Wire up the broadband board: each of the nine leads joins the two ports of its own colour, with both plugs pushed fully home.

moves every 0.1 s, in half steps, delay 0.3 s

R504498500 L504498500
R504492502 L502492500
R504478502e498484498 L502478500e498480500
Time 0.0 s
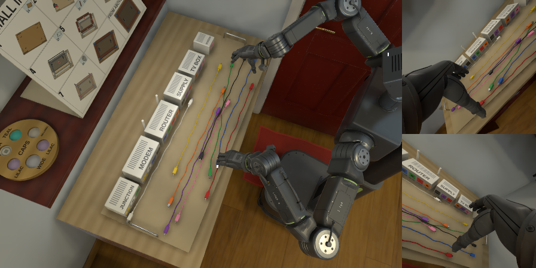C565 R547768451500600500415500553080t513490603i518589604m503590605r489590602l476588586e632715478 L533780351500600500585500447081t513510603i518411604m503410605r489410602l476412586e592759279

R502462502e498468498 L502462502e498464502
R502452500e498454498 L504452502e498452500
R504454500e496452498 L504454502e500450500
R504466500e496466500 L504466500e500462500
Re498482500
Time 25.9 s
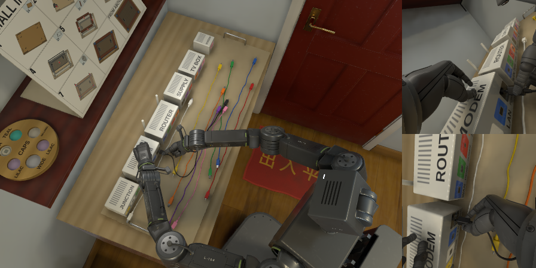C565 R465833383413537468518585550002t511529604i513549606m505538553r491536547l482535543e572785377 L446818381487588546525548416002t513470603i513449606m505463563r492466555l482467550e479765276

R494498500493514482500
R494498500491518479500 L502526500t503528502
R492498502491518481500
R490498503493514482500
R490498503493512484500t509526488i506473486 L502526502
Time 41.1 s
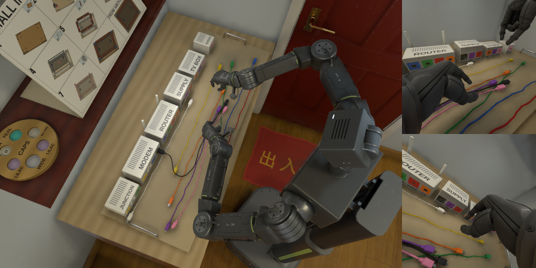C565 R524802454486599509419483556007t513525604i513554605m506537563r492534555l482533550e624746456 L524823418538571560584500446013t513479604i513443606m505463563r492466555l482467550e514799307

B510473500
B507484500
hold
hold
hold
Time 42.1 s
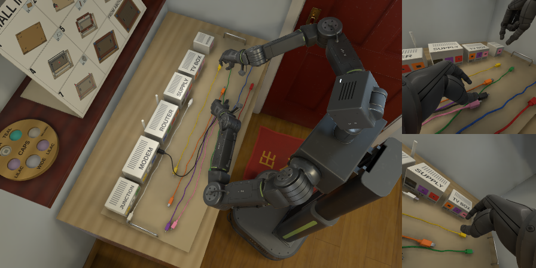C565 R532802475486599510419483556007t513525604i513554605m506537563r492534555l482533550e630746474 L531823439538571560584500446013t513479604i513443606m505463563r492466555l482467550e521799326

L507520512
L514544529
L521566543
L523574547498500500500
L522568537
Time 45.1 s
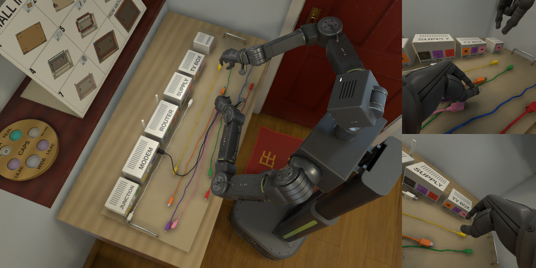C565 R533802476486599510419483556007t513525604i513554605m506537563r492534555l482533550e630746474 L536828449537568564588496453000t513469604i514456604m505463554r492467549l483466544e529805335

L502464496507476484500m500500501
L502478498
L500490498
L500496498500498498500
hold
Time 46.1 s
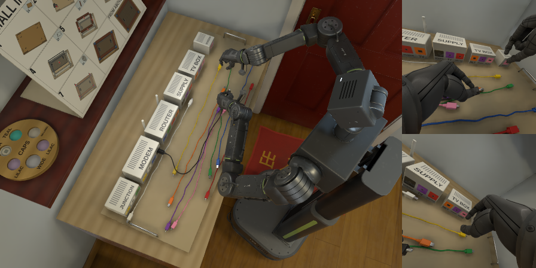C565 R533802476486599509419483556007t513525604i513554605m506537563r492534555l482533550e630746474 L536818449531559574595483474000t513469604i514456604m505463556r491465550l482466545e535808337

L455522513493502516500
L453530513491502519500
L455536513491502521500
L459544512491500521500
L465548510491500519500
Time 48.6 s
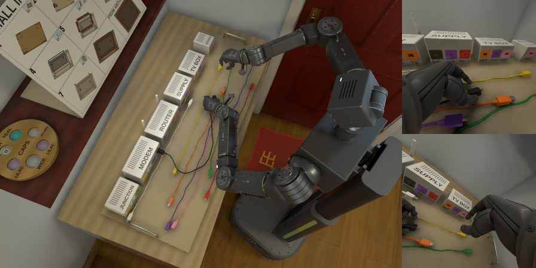C565 R533802476486599510419483556007t513525604i513554605m506537563r492534555l482533550e630746474 L520837454519571568596500473016t511482604i512442605m506464563r491466555l482467550e533805342

L487450451
L487454451
L492470464
hold
hold
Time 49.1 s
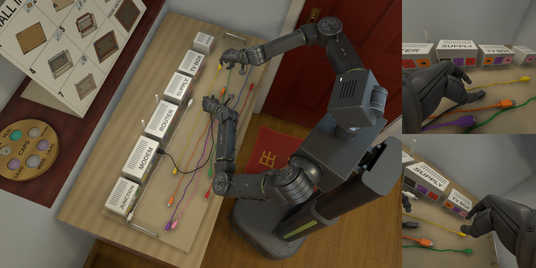C565 R533802476486599509419483556007t513525604i513554605m506537563r492534555l482533550e630746474 L518828447519571568596500474014t512479604i512442605m506464563r492466556l482468550e528804335

L502498498
hold
hold
R507496512
R514492525
R520490541
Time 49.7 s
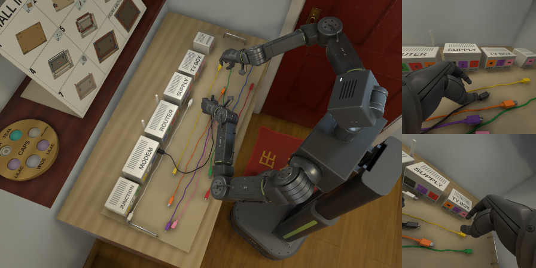C565 R533802476486599509419483556007t513525604i513554605m506537563r492534555l482533550e630746474 L517827445519571568596500473014t512479604i512442605m506464563r492466556l482468550e528804333

R525488549 L502502502500498500500
R523488547 L509516514498490500500t501495499i501504499m500500499r500500499e514506525
R520488541 L514536527496480500500t500499500i500501500m500499500r500501500e533512546
R514492527 L518548537496478500500t500496499i500503499r500500499
L516554539496480500500t501493499i501506499m500500498r500500498l500499499
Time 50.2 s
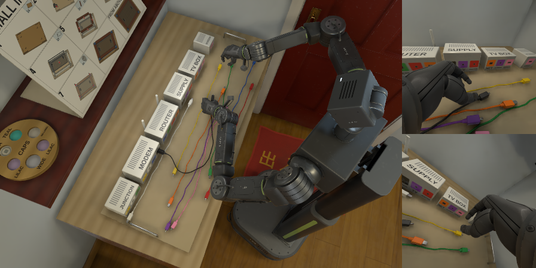C565 R536801482486599509419483556007t513525604i513554605m506537563r492534555l482533550e635745475 L517827445518571568597500474013t512479604i513442605m506464563r492466556l482468550e528804334

L514548533498486500500t500502501i500499501m499500500r500499500l500500501
L509540523t500504501r500500501l500500501
L505524512i499496501m500500501l500500501
L502512504
hold
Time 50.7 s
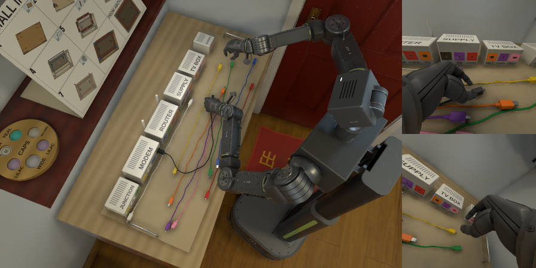C565 R538800487486599509419483556007t513525604i513554605m506537563r492534555l482533550e637744475 L520837453510573568599499487008t513475604i513446605m505463561r492466555l482467550e537807344

Lt500496500i500503500
Lt500494500i500505500
Lt500494500i500505500
Lt500495500i501506500
Lt500499499i500502499
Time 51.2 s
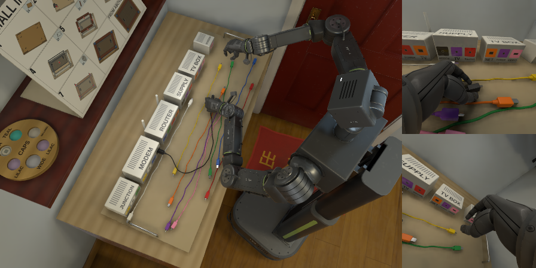C565 R538800487486599510419483556007t513525604i513554605m506537563r492534555l482533550e637744475 L520839454509573568599499487010t513477605i513444605m505463562r492466556l482467550e538807345

Lt500494498i501506498r500500499l500500499
Lt501490496i502510496m500500497r500500497l500500498
Lt501488496i502511496l501500498
Ll501500498
Lm500500497r500500498l501499498
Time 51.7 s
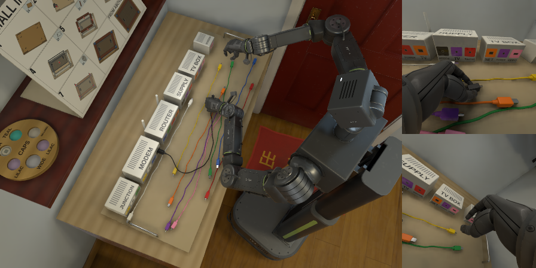C565 R538800487486599509419483556007t513525604i513554605m506537563r492534555l482533550e637744475 L520839454509573568599499487004t513472604i513449605m505463562r492466555l482467550e538807345

L500496498r500500498
L500484494m500500497r500500498l500500498
L500468492
L499452490m500500497r500500498l500500498
L500440492502496498500e482490501
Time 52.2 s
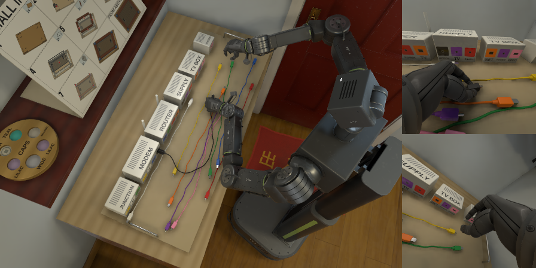C565 R538800487486599509419483556007t513525604i513554605m506537563r492534555l482533550e637744475 L520839454509573568599499487002t513471604i513450605m506463557r492466552l483466547e538807345

L500440492506490492500
L500442494509482485500m500499498r500499498l500499498
L500442494511476481500
L500438494513472479500
L502438494513474479500
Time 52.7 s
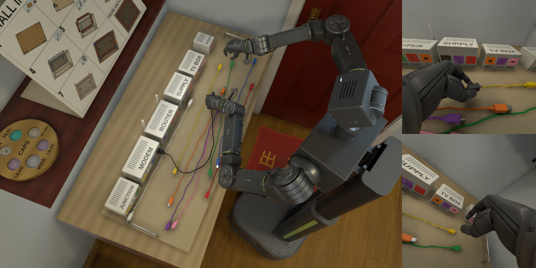C565 R538800487486599509419483556007t513525604i513554605m506537563r492534555l482533550e637744475 L520829453509571570600497491003t513471604i513450605m506463554r492466549l482466544e535806345

L502444496511476481500t502489497r500499499l500499500
L502460496507484488500
hold
hold
L500496498
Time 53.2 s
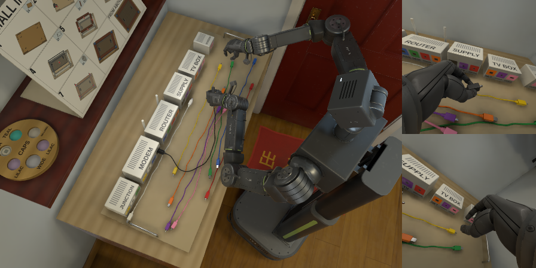C565 R538800487486599510419483556007t513525604i513554605m506537563r492534555l482533550e637744475 L520817453505564576598483508003t513471604i513450605m506462553r492465547l482465543e539806348

L500498498
hold
B500498503
B501490512
B502480525
B502470538
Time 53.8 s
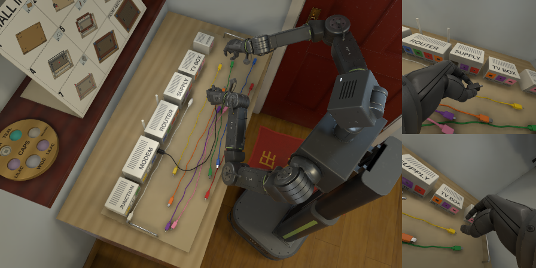C565 R538800487486599509419483556007t513525604i513554605m506537563r492534555l482533550e637744475 L520815453504564577598481510003t513471604i513450605m506462553r492464547l482465543e539806349

B503461549
B505453558
B506447566
B507443571
B507441574
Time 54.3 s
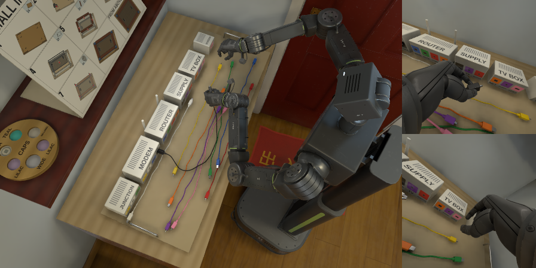C565 R528800487485599508412483545007t513525604i513554605m506537563r492534555l482533550e627744491 L516815450494564577596481523003t513471604i513450605m506462553r492464547l482465543e550806350

B507441574
B507443572
B507446567
B506452561
B505459552
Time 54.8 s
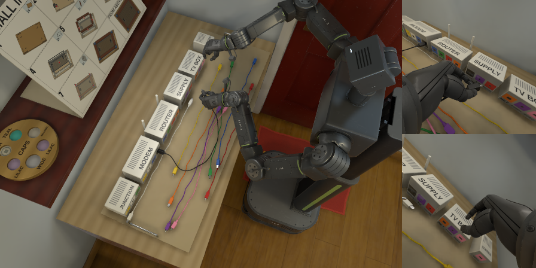C565 R511800484483599503403483519007t513525604i513554605m506537563r492534555l482533550e604745514 L508815445473564572586481548003t513471604i513450605m506462553r492464547l482465543e568806358

B503467541
B502477529
B501488516
hold
hold
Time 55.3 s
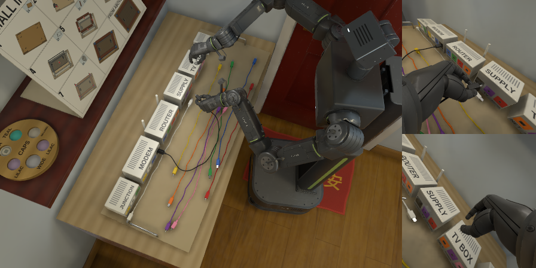C565 R498800478483599499401483500007t513525604i513554605m506537563r492534555l482533550e585744525 L503815440460564566575481564003t514471604i513450605m506462553r492464547l482465543e579806365

hold
hold
hold
R491500488502494502500t500501500i500498500 L502502498508496494500t501486495i502513496
R480502471506488504500t500506498i501493498m500500499l500500499 L500506496517490487500t502478491i503520491m500500501
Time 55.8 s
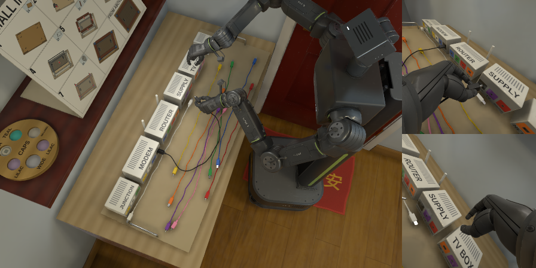C565 R497800477483599499402483498007t513525604i513554605m506537563r492534555l482533550e584744526 L503815438458564565573481565003t514471604i513450605m506462553r492464547l482465543e579806366

R467506456510482507500t500501500i500498500m499500500l500499500 L498510494527484478500t503476489i504523489
R459512448513478509500t501504499i501496499 L496512494533482476500t503475489i503524488
R457518446515474509500t501512497i502489496m500500498r500500498l500500499 L496516496535482474500t504476489i501525488m500500499r499499500
R457522446515472511500t500499501i500501501m500499500r499500500l500501500 L496518498534482472500t505476489i503524488e500500506
R461528450517470511500t500505498i500495498m500500499r500500499l500501499 L494520498534480472500e490494499
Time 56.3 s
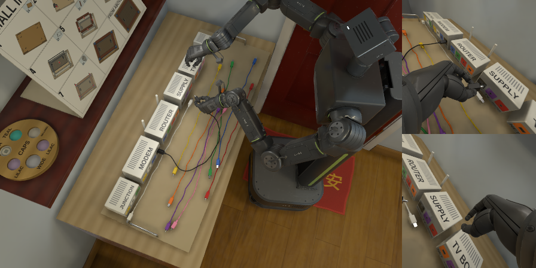C565 R493801473481598502402481490003t513528604i513550605m505537562r492534555l482533550e580745522 L503816439460560569568469567001t512470604i516450605m506462553r492464547l482465543e581807368

R465532454517468511500t500495502i499506502m500500501r500500501l500500501 L492522498534480472500e483490491
R472538460517468511500 L490524499534480472500e483488489
R476542467515470511500t499495502 L488526501535482474500e483488489
R483542475513474509500 L486528503535482474500e484488493
R489542481511480509500 L486530503533482474500e490492501
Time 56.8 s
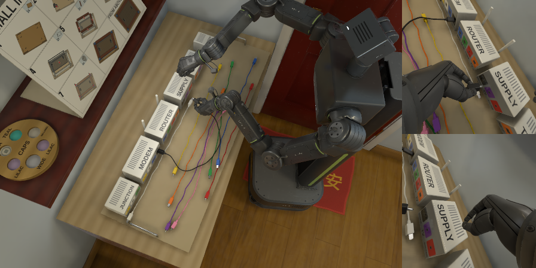C565 R484806463473596508408477468000t513531603i514547604m505537562r492533555l482533550e573748513 L501820439460550577549441564002t513470604i514450605m506462552r491464547l482465543e580807368

R493542486506486506500 L486530503531482474500e494496508
R495544490 L486532503527484478500
R498540494 L484534505517490485500t503475489i505525488
R500532496t501499500 L482534507
R498530498 L484528505
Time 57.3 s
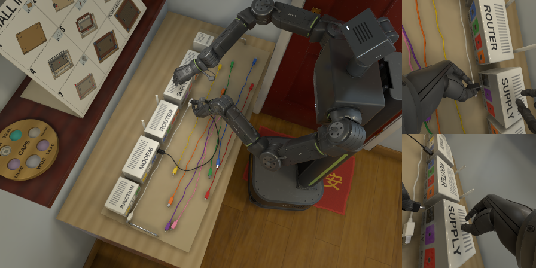C565 R480815459466593510416475452002t512528605i513550605m505537562r492533555l482533550e570753508 L498826440458538582528419552002t513470604i514450605m506462552r491464547l482465543e578805368

Rt506494502
R496524502t507490504
R498522502t508488505
Rt509486505
Rt510484505i499501500
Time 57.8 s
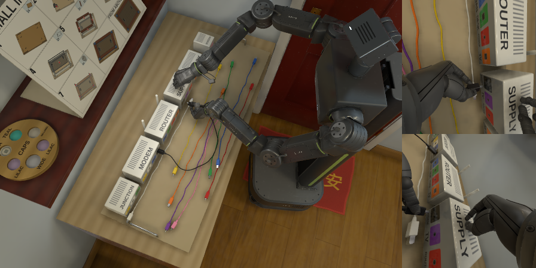C565 R480818458465593510417474451000t508536601i513550605m505537562r492533555l482533550e570755507 L495832441457536583523415548002t512470604i513450605m506462552r491464547l482465543e578805370

Rt511482505
Rt512480505i500501500 L498502500502500500500
Rt513479505 L494502500
Rt514478505
Rt515477505 L494502498
Rt515475505
Rt516474504
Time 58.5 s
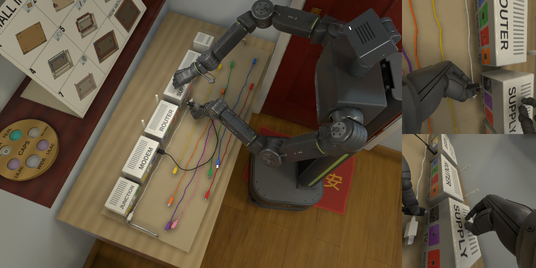C565 R480817458465593510417474451000t509535602i513551605m505537562r492533555l482533550e569755507 L495832441457535583523415548002t512470604i513450605m506462552r491464547l482465543e577805371

Rt516473504 L498500500
Rt517472504
Rt518471503
Rt518470503 L494500502498500494500
R502524500 L490500503495498490500
Rt518469503 L488498505493498486500
R504522500 L488500505493498486500
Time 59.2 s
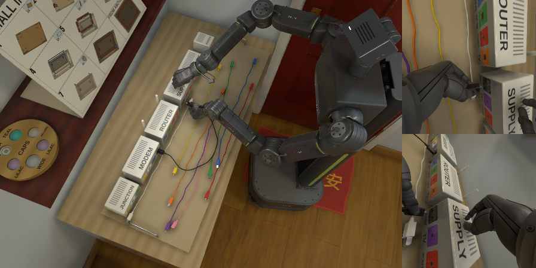C565 R479817458465593511417474451000t511533602i513551605m505537562r492533555l482533550e569755507 L494832441457535583523415548002t512470604i513450605m506462552r491464547l482465543e577804371

Rt518469502 L490498505
Rt517469502 L492500504
Rt516469502 L492500502
L492500502
L492500502
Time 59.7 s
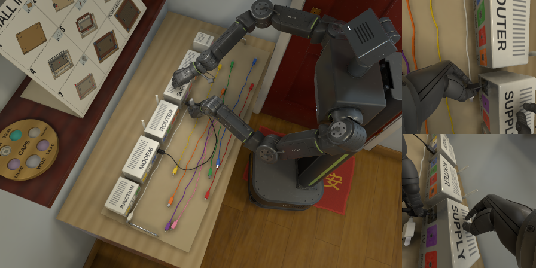C565 R479817458465593511417474451000t512532603i513551605m505537562r492533555l482533550e569754507 L492832442460542581516416551002t512470604i513450605m506462552r491464547l482465543e573801374

Rt515470503 L494498502
hold
L496498502
Rt514470503
hold
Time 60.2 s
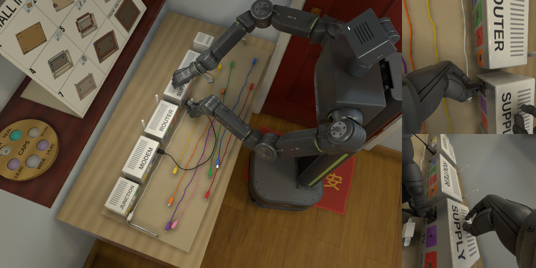C565 R479817458465593511417474451000t511532602i513551605m505537562r492533555l482533550e569754507 L491832442460542581515416551002t511470604i513450605m506462552r491464547l482465543e573800375

Rt514471503
hold
Rt513471503 L498498504498496498500e490490503
R506524502 L496498506496488492500e482480505
L494498506495484488500
L492498506495486486500e475470512
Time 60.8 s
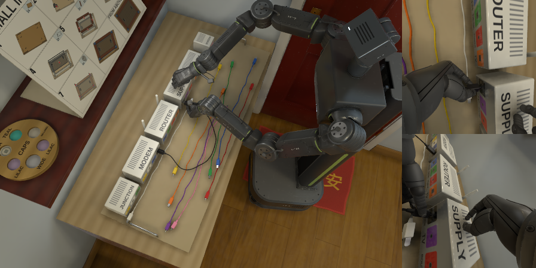C565 R479817458465593511417474451000t511532603i513551605m505537562r492533555l482533550e569754507 L491832443460542581515416551001t511470604i513450605m506462552r491464547l482465543e572799375

R506526502 L490496509495490488500e473468514
Rt513471503 L490496509493492488500e473466516
L489496511493492488500e475464519
L489496513495492488500e475464523
L489496513495492490500e479466521
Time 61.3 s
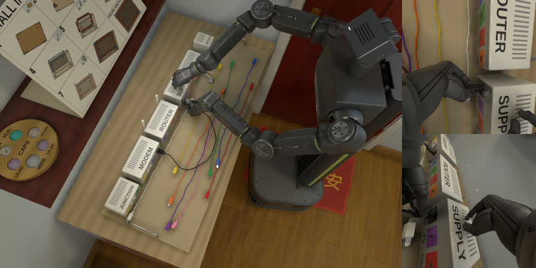C565 R479817458465593511417474451000t510532602i513551605m505537562r492533555l482533550e569755506 L490832443456548576504417555001t509469603i513450605m506462552r491464547l482465543e568794377

Rt514471504 L487496513e483472515
L487496513e487478511
Le491484511
hold
hold
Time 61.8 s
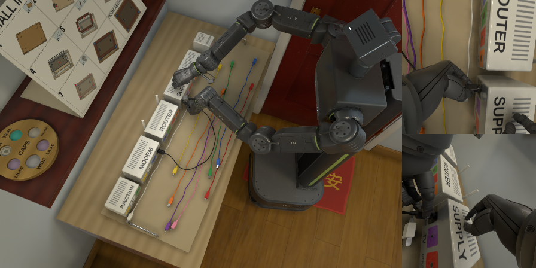C565 R479817458464593511417474451000t510532602i513551605m505537562r492533555l482533550e569755506 L489831444456554572495419558000t506468603i513449605m506462552r491464547l482465543e564789379

hold
R504526504t514470503 L494502502t508485494i504520492
L498504498500500500500t502496499i501506499e497500490
Rt514469503 L498506496t500501500i499500500e495498490
L500504498t500503501i495498500
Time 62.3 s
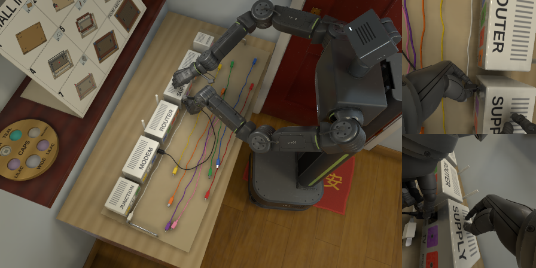C565 R479817458464593511417474451000t510532603i513551605m505537562r492533555l482533550e569755506 L489831444456554572495419559000t506467603i513448606m506462552r491464547l482465543e564789379

Rt514468503 L510504495502506508500t501503500i498498499
L522504493507510516500t501499500i499500500e515532449
L529504488511514521500t501502500i499498500e522542435
Rt514467502 L531504486511516521500i499498500
L523502491509512517500
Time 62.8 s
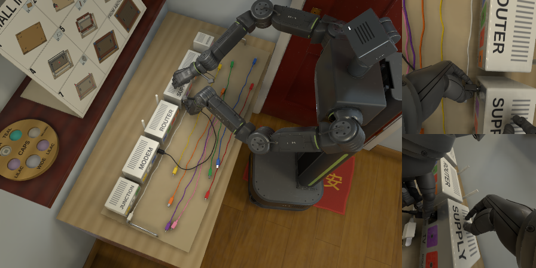C565 R479817458465593510417474451000t510532603i513551605m505537562r492533555l482533550e569754507 L490832444456553573498419558004t505470603i513446606m506462552r491464547l482465543e564791375

Lt501502500i500500499m500500501r500501501l500501501
Rt514467502 L506502500t503503501i500502500m500502503r500500503l500500502
Lt505503501m500500505r500501504l500501503
Rt513468503 Lt505502501i500501500m500500507l501502505
Lm500500506r501502504
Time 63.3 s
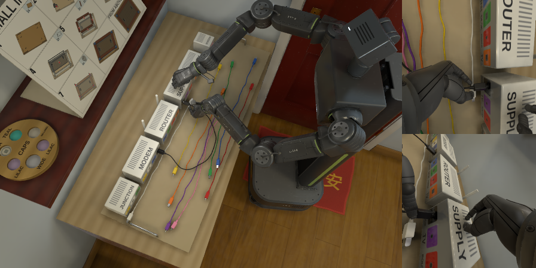C565 R479817458465593511417474451000t510532602i513551605m505537562r492533555l482533550e569754507 L494832442456543579512416553006t506472603i512444605m506462553r491464548l481465543e568796366

Rt514469504 Lt502501501r500501504l500500502
Rt514470504 Lm500500503r500501503l500500501
Rt514471504 L502500500l500500501
Lr500500501
L502500500
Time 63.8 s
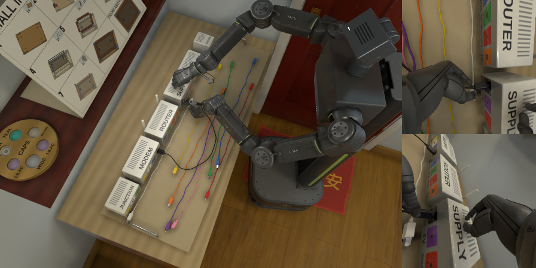C565 R479817458465593510417474451000t510532602i513551605m505537562r492533555l482533550e569755507 L494832442456543579512416553008t512475604i513445605m506464561r492466554l482467548e568797366

Rt514471504 Ll501500501
hold
Rt514472504
hold
L498502500t501494500i501505500
R504528502 L496506500
Lt500494500i500506500
Lt500494500i501506500
R504530502 L498504498t500494500i500501500
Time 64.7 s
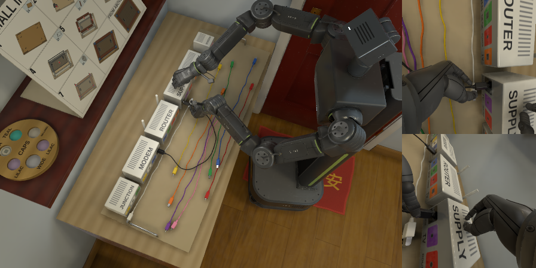C565 R479817458465593510417474451000t510533602i513551605m505537562r492533555l482533550e569755507 L495832442456543579512416553005t513473605i513448606m506463562r492466555l482467550e568797366

Li500502499
Lt501494497i501508497m499500499l500500499
L498502500t502489495i503515495m500500497r500500497l500500498
L496498502t502484493i503518493
L494492506t501486495i502515495m500500497l501500498
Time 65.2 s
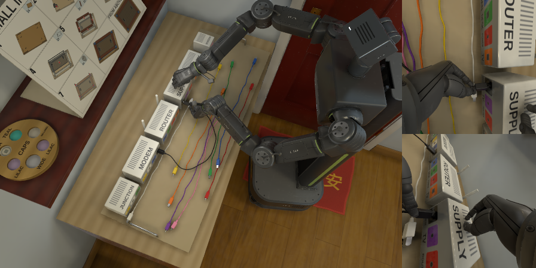C565 R479817458465593511417474451000t510533602i513551605m505537562r492533555l482533550e569755506 L495833441456543579512416552000t512467606i513450606m506463562r492466555l482467550e568797366

Rt514471504 L493490510t501491497i501510497m500500497r500500498l501500498
R504532502 L491492511t502489496i502511496r500500498
R504534502 L489494511t503488496i503513495m500500497r500500498l500500498
Rt514470504 L486496509t503487495i503515494r500500498l500500498
R502536502 L485496511t504485495i503517494m500500498r500500498
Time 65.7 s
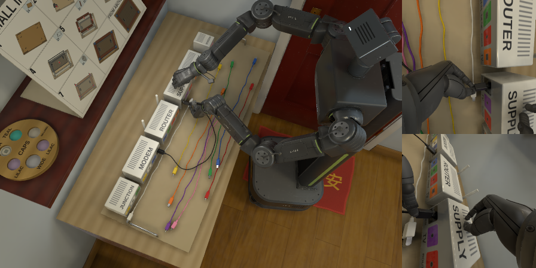C565 R479817458465593511417474451000t510533602i513551605m505537562r492533555l482533550e569755506 L494832442456543579512416553000t511466604i513452606m505463558r492466552l483467547e568796367

Rt516469504 L481498511t503485494i502518493m500500498r500500498l500500498
R500538502t516468504 L479498513m500500498r500499498
L481498513t501489496i498515494m500499498l500499499
Rt517468504 L477498515
Rt518467504 Lt501491497i498513495r500499500l500499500
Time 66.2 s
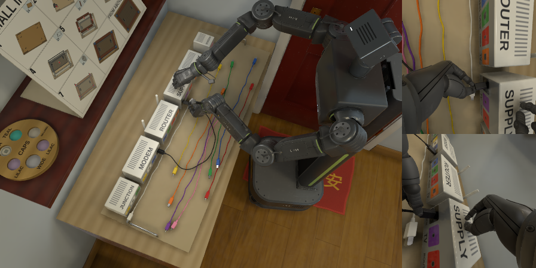C565 R480817458464593511417474451000t509534602i513551605m505537562r492533555l482533550e569755506 L494831442457544579511416553000t513465604i518452606m505463555r492466549l482467544e567795368

R500536504 L491502513t503494498i502511496m500501502
R500534504 L497504510m500501503r500500501l500500501
R500532504 L500504506
Rt519467503
Lm500500501r500500502l501500502
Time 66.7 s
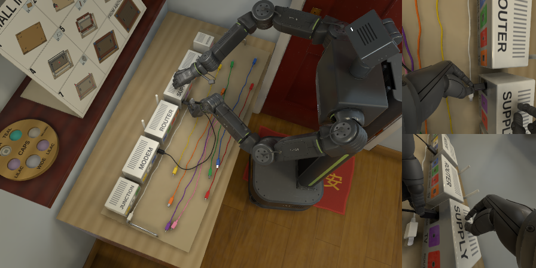C565 R480817457464593511417474451000t508534601i513551605m505537562r492533555l482533550e569755506 L493831442456544579512416553000t510464604i513451606m506463554r492465548l482466544e567795369

Rt520467503 L498502508
hold
R502532504t519468504
hold
Rt520469504
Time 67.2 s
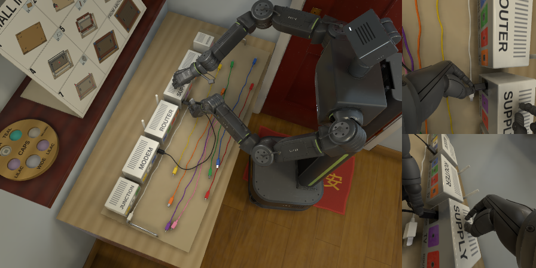C565 R479817458464593511417474451000t509533601i513551605m505537562r492533555l482533550e569755506 L493831442456543579512416553000t511465604i513451606m506463556r492465551l482466546e567796368

Rt520470504
hold
Rt520471504 Li502511497m500500501
R504524502 L498502504t502496499i501508498
R504514502 L500500502t502504500i500500499m500500502r500500502l500501502
R504498502t519472504 L500500500t501511500i499493499m500500505r500502503l501502503
R506484500 Lt502512500i500491499m500500502l500501503
R512468497t516474503 L503484488t502512500i499490500m500500502r500501502
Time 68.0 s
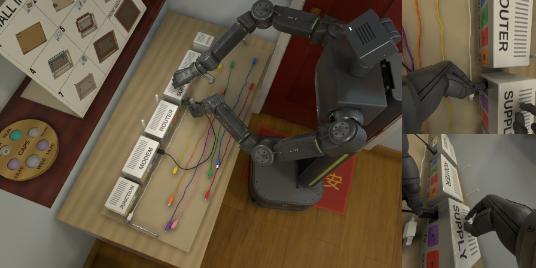C565 R479817458465593511417474451000t510533601i513551605m505537562r492533555l482533550e569755506 L493831442456543579512416553000t511466604i513452606m506463557r492465551l482466546e568796367

R518452495t513478502 L508468471t502510500i499495500m500500502
R526444492t503488501 L510462463498508504500t501503500i500499500l500500501
R535438490t491510500 L510464469497516510500t500499500i500501500r500499501
R546448499t486519499 L507470478493526518500e496490458
R555460515t488518498 L505474486491534525500e494488460
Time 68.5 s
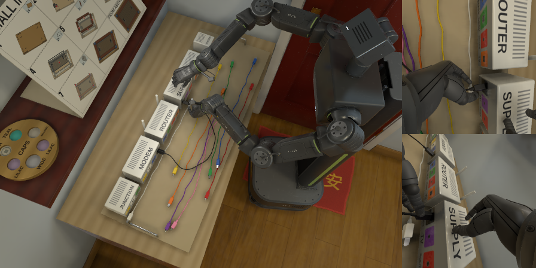C565 R480812458466593510416475451023t528508606i513551605m505537562r492533555l482533550e570750509 L493829440456543579512416553015t513481604i512442605m506463562r492467555l482467550e568796363

R556474529t493511498 L505476490492538527500e494486460
R554484535 L506476492490540527500
R548492535 L506476494490540529500
R542496532 L506478494490542529500
R534498526 L508480494492542529500
